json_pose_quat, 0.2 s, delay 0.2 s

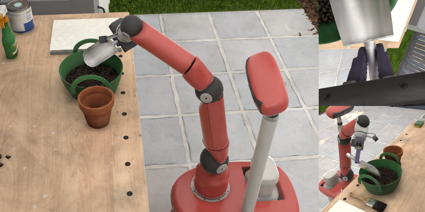R 424 -255 1050, 21 -68 -70, 49 -55 68, 16. Camera 433 1193 2030, -9 -73 -67, -99 10 2
{"arm": {"position": [0.424, -0.255, 1.050], "rotation": [0.385, 0.881, 0.276, -0.001], "gripper": 0.016}}

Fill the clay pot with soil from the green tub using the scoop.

{"arm": {"position": [0.450, -0.248, 1.004], "rotation": [0.406, 0.849, 0.327, -0.081], "gripper": 0.000}}
